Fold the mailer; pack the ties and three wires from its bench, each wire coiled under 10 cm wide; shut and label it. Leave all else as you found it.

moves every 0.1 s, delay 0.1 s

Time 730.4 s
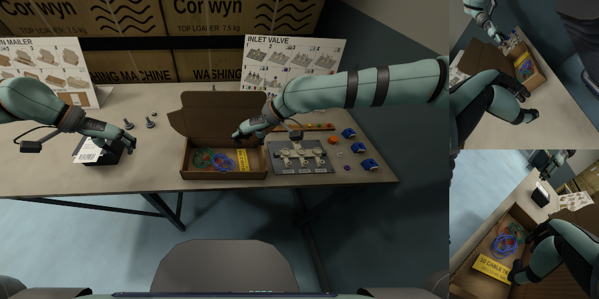C553 R515596328500600500401500511021t514516590i513563592m505536563e599526296 L429590318500600500402500482024t513479605i517442605m503442605e369524255 E500549

L546508514501514500500
L547509511501514500500
R501498498 L547509510501514500500
L547510510501513500500
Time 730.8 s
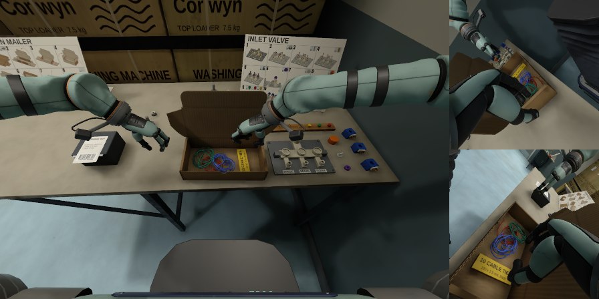C553 R515596328500600500401500511021t514516590i513563592m505536563e599526296 L449595324500600499400500504024t513479605i517442605m503442605e377526275 E500549

L547510509501512499500
L547510509501510499500
L546510510
L543509509
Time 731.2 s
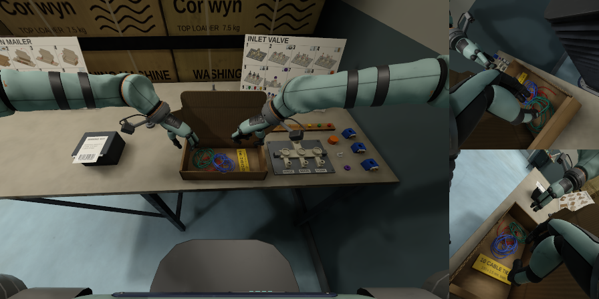C553 R515596328500600500401500511021t514516590i513563592m505536563e599526296 L469600329500600500402500521024t513479605i517442605m503442605e391531292 E500549

L527504505501500500500
L509500501
hold
hold
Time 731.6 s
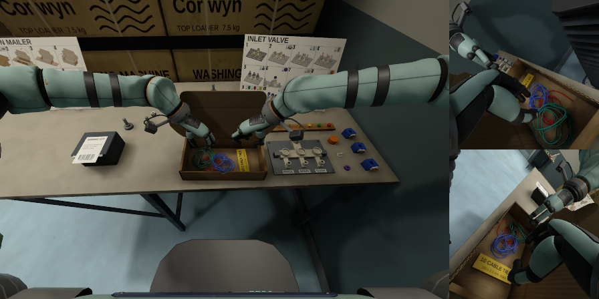C553 R515596328500600500401500511021t514516590i513563592m505536563e598526296 L479602331500600500402500521024t513479605i517442605m503442605e400533299 E500549

hold
hold
Rt500499501i500500501
Rt500496507i500506508m500501510
Rt500487513i501516513m499510528
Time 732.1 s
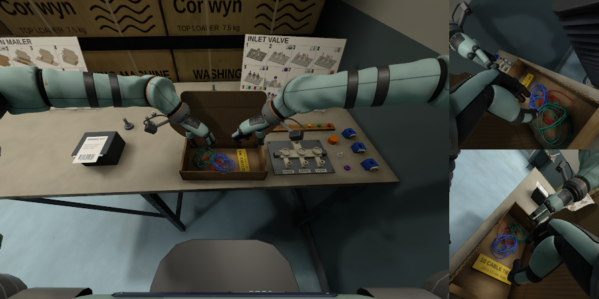C553 R515596328500600500401500511021t514516591i513563592m505536563e599526296 L479602331500600500402500521024t513479605i517442605m503442605e400533299 E500549

Rt502478512i502520511m498535540
Rt500478506i504516505m499546533
Rt499486501i504508501m500539516
Ri503505499m500522502
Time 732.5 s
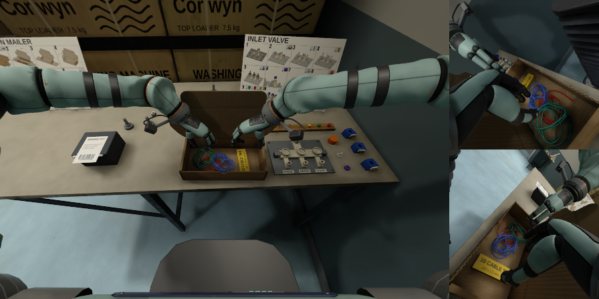C553 R515596328500600500401500511065t515496604i515584605m503563603e599526296 L479602331500600500402500521024t513479605i517442605m503442605e400533299 E500549

Rt499497499m500513499
hold
hold
R498502500500508500500t500504501i500499500m500499500
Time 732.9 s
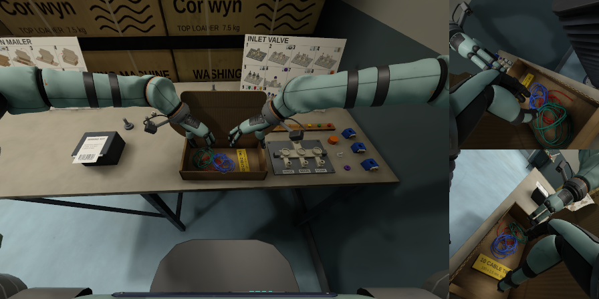C553 R515596328500600500401500511081t513490603i518587605m504589605e599526296 L479602331500600500402500521024t513479605i517442605m503442605e400533299 E500549

R497504501500515500500t500511502i500493501m500493500
R498505501501517500500t500516501i500489500m500488500e488479501
R499505502501518500500m500489500e484478502
R499505501500518500500t499503500m500490500e484480502
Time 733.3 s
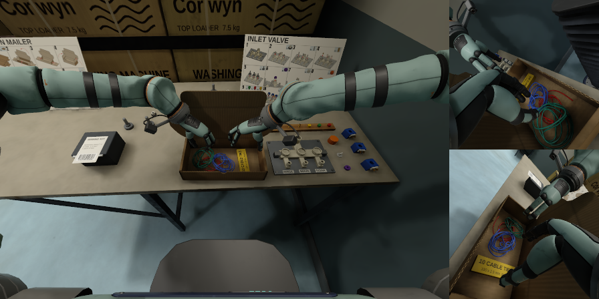C553 R514598329500600500404500528070t513499605i518580607m504583605e596521296 L479602331500600500402500521024t513479605i517442605m503442605e400533299 E500549

R499506501500518500500t499502500i500501499m500495500e488489503 L500499498t500497500i500502500m500503500
R500506501500518500500t500502500i499500500m500501500 L500502494499499499500t500494500i500505500m500505500
R500505501500518500500t500508500i500497501m500501500 L499505489497498499500m500506500
R500506501500518500500t500501500i500497500m500498500 L499507487496498499500t500498500i500501500m500501500
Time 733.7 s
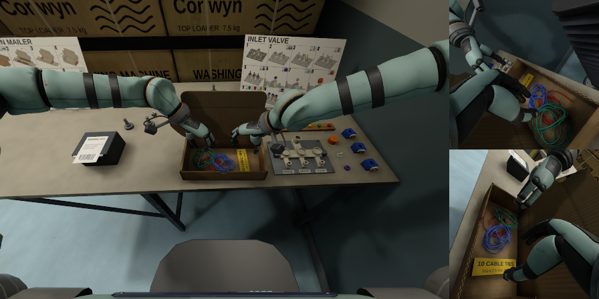C553 R514601330500600500415500553058t513505605i518576605m504575605e592517297 L479603330501600500402501520019t513476605i517444605m503444606e400534299 E500549

R500506502501519500500t500504500i500497500 L500507488497499498500t500492498i500504499m500503499
R500506502501519500500t501510499i500493499m500494499 L500508488497499498500t500499500i500502500m500501500
R499505501501518500500t500498500i501500500m500499500 L499510490497498498500
R499505501500518500500i500502500 L499511492497498498500
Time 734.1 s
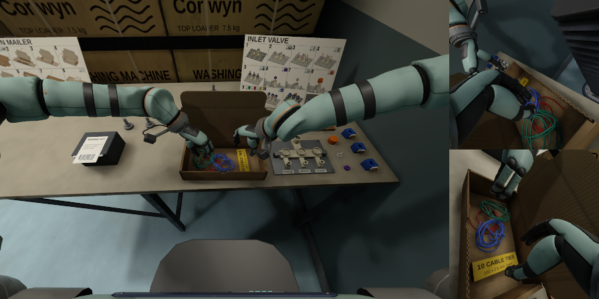C553 R514604331501600500433501575049t513510605i517571605m504573605e593524299 L479606325503600494402504518009t513470604i517448605m503448605e397536298 E500549

R500506501500518501500 L500512494497498499500t500502500
R500506501501518501500 L500513496497499499500e502508502
R500506500501518500500e486505508 L500513497
R500507500500518500500 L500513498
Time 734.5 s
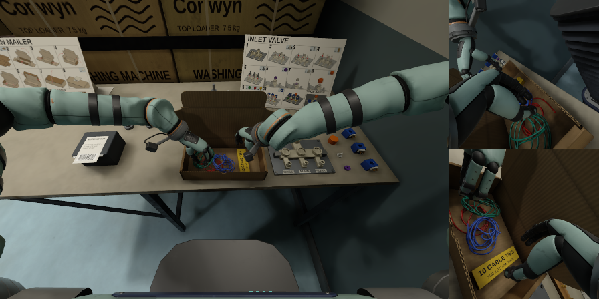C553 R514607332500600500456500590054t513506605i518573605m504573605e590528302 L478612323506599490401507515012t513473605i517449605m503448605e397540298 E500549

R500506500500518500500 L500513498
R500506499500518500500 L500513497
R500510499501516500500 L500513497
R500525499501510499500 L500512499
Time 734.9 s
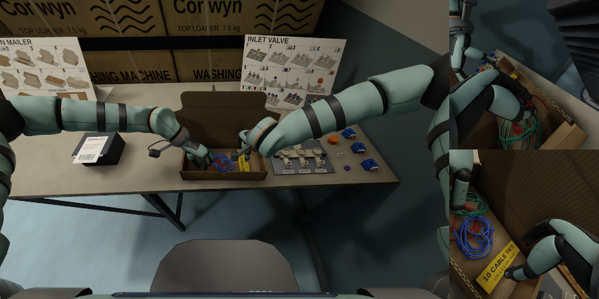C553 R514611332500600500482500598054t513506605i517573605m504573605e584530305 L478619322506599489401507515012t513473604i517449605m503448605e398544299 E500549

R501539499 L501511499
R501534499e495527504 L501510499
R501521499e497516502 L501509499
R501509498e498507501
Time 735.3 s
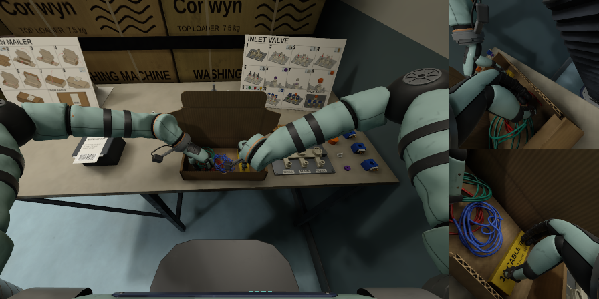C553 R514624333501600501491499600054t512506605i517573605m504572605e579541308 L479625322506599489401507515012t513473604i517449605m503448605e399548299 E500549

R501510497 L500501499
R501510498500500500500m500501500
Rt501499500i501499500
Rm500500501
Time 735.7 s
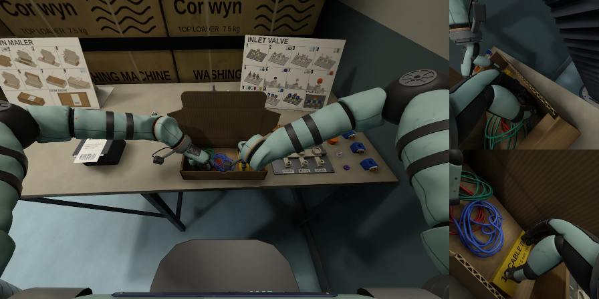C553 R514624334500600500491500600055t512506604i517574605m503573605e579540309 L478626322506599490401507515012t513473604i517449605m503448606e399549301 E500549

Rt502499500i501498500
L500498501
Rt502499501
L501499501
hold
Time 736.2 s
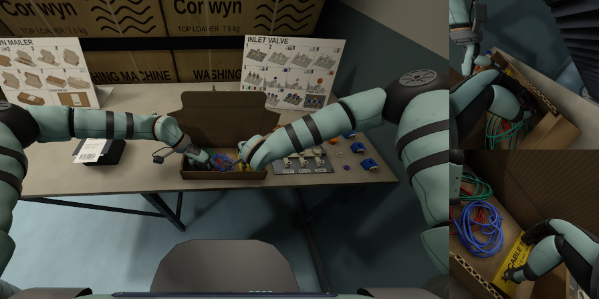C553 R514624334500600500491500600055t512505604i518573605m503573605e579540309 L478626323506599490401507515012t513473604i517449605m503448606e399549301 E500549

Rt503499501
Rm501501502
R501508498 L500498501501500500500
R501507498 L500498503502500500500
R501506498t503499500 L500499505503500500500
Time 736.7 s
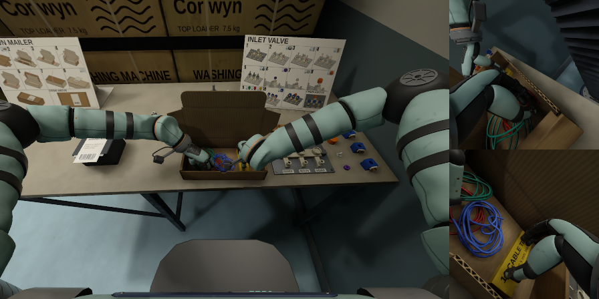C553 R514624334501600500491500600054t512506605i518572605m504572605e579540309 L478626323506599491401507515012t513473604i517449605m503448605e399549301 E500549

Ri499501500m500502501 L500499505503500500500
L501499505503500500500
Rm500503501 L501499505503500500500
L500499505504500500500
